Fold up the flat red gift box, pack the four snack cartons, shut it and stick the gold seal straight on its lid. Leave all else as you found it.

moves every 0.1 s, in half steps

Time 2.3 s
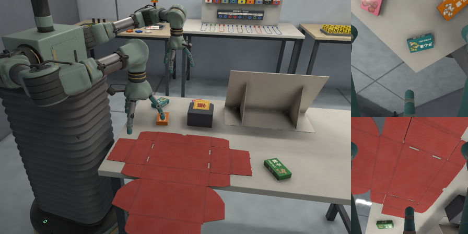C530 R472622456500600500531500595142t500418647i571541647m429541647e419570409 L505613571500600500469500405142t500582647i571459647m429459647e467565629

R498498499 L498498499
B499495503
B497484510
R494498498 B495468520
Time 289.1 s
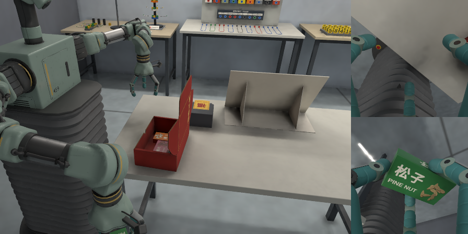C530 R468644349500600500408500462060t500462646i533519646m467520647e400574366 L467637547500600500592500461101t500558647i550471647m449471646e454578616

R506494589500510500500
R508492627500514500500
R507492635500516500500
R508492638500518500500
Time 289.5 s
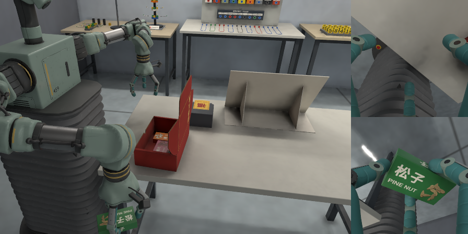C530 R470643369500600500405500469060t500462646i533519646m467520647e400573366 L467637547500600500592500461101t500558647i550471647m449471646e454578616

R509492636500518500500
R510492636500518500500i486497496
R509492634500518500500m513496496
R509492636500516500500
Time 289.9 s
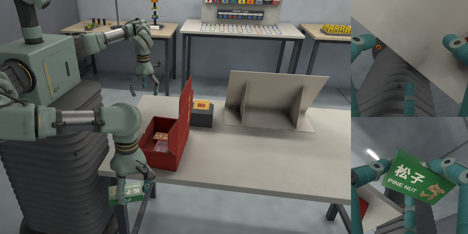C530 R472642391500600499402500479060t500462646i532520646m467520647e405571369 L467637547500600500592500461101t500558647i550471647m449471646e454578616

R507494635502516501500
R505494634502516501500
R503494633502518501500
R499494634500518500500e562494548
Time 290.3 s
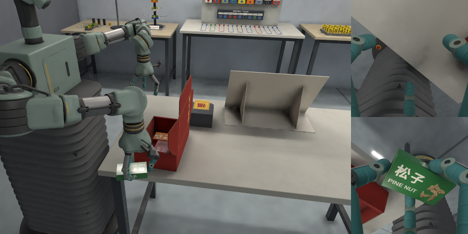C530 R473642414499600500401499489060t500462646i532520646m467520646e414571375 L467637547500600500592500461101t500558647i550471647m449471646e454578616

R496496635501518498500e565494553
R494496634501516498500
R497498633500516500500
R507498629500516500500
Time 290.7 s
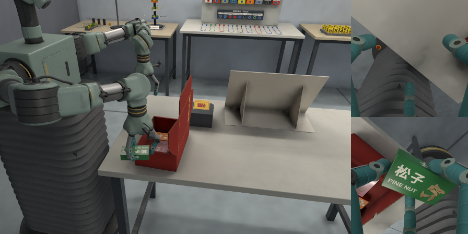C530 R473642436500600499400500498060t500462646i532520646m467520646e425570384 L467637547500600500592500461101t500558647i550471647m449471646e454578616

R518498624502516501500
R530498616502516501500
R538496611502516501500
R545496605500516500500
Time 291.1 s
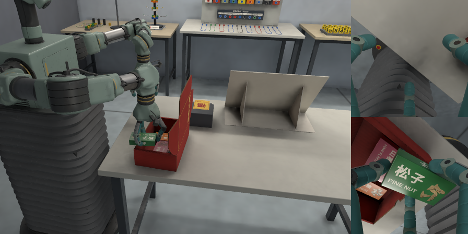C530 R478642454499600500400499506060t500462646i532520646m467520646e437571398 L467637547500600500592500461101t500558647i550471647m449471646e454578616

R549496605501516498500
R550496603501514498500
R550498603501514498500
R550498603501514498500m514496497
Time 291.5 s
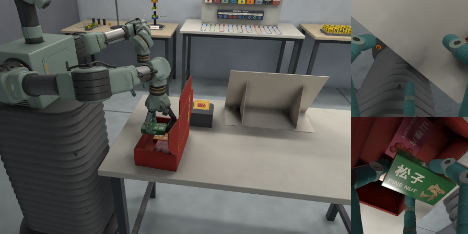C530 R488642474499600500401499516060t500462646i532520646m467520646e446572415 L467637547500600500592500461101t500558647i550471647m449471646e454578616

R549500601501514498500
R544512592501514498500
R537530578501512498500
R524552551
